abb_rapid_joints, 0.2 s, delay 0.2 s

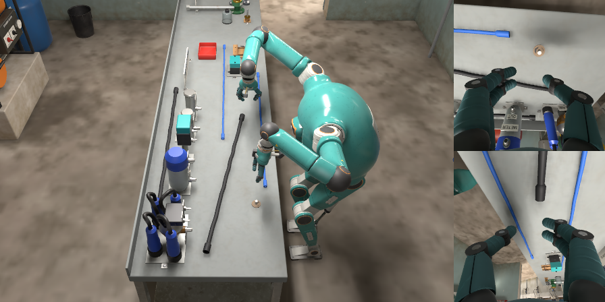R joints 136 61 -83 114 118 -106 91, 392 -152 1039, -6 -30 -95, 98 -18 0, 42, tips 0 -30 145, 12 29 147, -12 29 147. L joints 113 115 -62 122 114 -97 -52, 374 382 1062, 14 0 -99, 0 100 0, 43, tips 0 31 146, 12 -29 147, -12 -29 147. Torso joints 404. Base. Camera 491 1557 2357, 0 -71 -70, -100 0 0
T_ROB_R: MoveAbsJ [135.7,61.2,-83.1,114.0,117.8,-105.5,91.3], vmax, fine, tool0;
T_ROB_R: g_MoveTo 41.8;
T_ROB_R: Set_thumb [0.0,-30.1,145.3];
T_ROB_R: Set_index [11.5,28.7,146.5];
T_ROB_R: Set_middle [-11.5,28.7,146.5];
T_ROB_L: MoveAbsJ [112.6,114.8,-61.9,122.0,114.1,-97.4,-51.9], vmax, fine, tool0;
T_ROB_L: g_MoveTo 42.6;
T_ROB_L: Set_thumb [0.0,30.7,145.7];
T_ROB_L: Set_index [11.5,-29.0,146.6];
T_ROB_L: Set_middle [-11.5,-29.0,146.6];
Set_torso [403.8];
Set_base [0.0,0.0,0.0];

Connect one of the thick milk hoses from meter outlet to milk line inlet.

T_ROB_R: MoveAbsJ [136.8,60.8,-85.8,113.7,117.5,-103.5,90.5], vmax, fine, tool0;
T_ROB_R: g_MoveTo 42.2;
T_ROB_R: Set_thumb [0.0,-29.3,144.7];
T_ROB_R: Set_index [11.5,29.5,146.5];
T_ROB_R: Set_middle [-11.5,29.5,146.5];
T_ROB_L: MoveAbsJ [110.8,115.0,-63.3,119.1,111.6,-95.4,-48.7], vmax, fine, tool0;
T_ROB_L: Set_thumb [0.0,30.6,145.9];
T_ROB_L: Set_index [11.5,-29.1,147.0];
T_ROB_L: Set_middle [-11.5,-29.1,147.0];
Set_base [0.2,-0.1,0.0];
